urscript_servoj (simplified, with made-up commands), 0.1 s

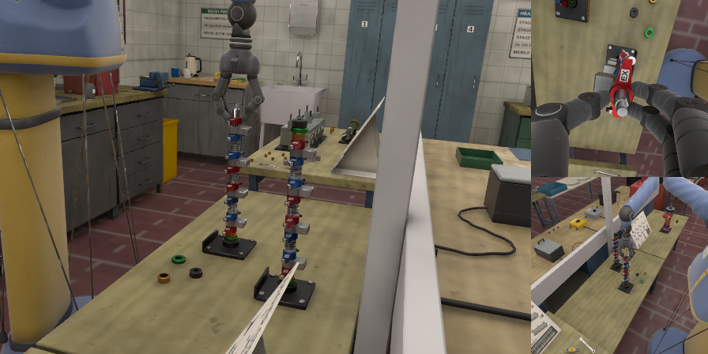R joints 107 53 -119 126 -72 -1 -9, 592 -303 402, -1 0 -100, -98 19 1, 21, tips 0 -23 176, 15 23 178, -15 19 177. Torso joints 908. Base. Camera 650 -1614 602, 2 96 -28, 100 -1 6
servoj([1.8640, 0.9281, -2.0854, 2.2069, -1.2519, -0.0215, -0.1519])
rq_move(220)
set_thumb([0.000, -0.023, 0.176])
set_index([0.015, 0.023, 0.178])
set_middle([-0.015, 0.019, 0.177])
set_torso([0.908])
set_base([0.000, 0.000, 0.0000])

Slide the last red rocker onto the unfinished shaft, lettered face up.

servoj([1.8599, 0.9306, -2.0863, 2.2086, -1.2482, -0.0297, -0.1534])
rq_move(245)
set_thumb([0.000, -0.014, 0.173])
set_index([0.015, 0.012, 0.174])
set_middle([-0.015, 0.015, 0.175])
set_base([0.000, 0.000, 0.0004])
